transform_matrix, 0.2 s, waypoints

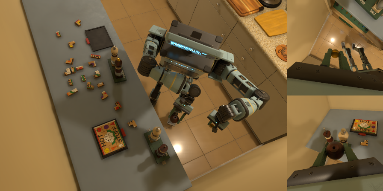R 547 63 271, 75 -20 -63, -25 -97 1, 52. L 497 289 271, 0 0 -100, -41 -91 0, 24. Base. Camera 1087 -67 1514, -44 -7 -90, -36 93 10
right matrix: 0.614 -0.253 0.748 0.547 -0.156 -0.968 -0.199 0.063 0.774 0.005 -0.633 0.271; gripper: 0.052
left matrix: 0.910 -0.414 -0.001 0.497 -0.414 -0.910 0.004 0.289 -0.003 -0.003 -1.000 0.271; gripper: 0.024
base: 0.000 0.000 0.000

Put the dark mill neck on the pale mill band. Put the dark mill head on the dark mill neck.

right matrix: 0.613 -0.253 0.748 0.547 -0.157 -0.968 -0.199 0.063 0.774 0.005 -0.633 0.272; gripper: 0.047
left matrix: 0.910 -0.414 -0.002 0.496 -0.414 -0.910 0.005 0.289 -0.004 -0.003 -1.000 0.271; gripper: 0.012
base: 0.050 0.027 0.000
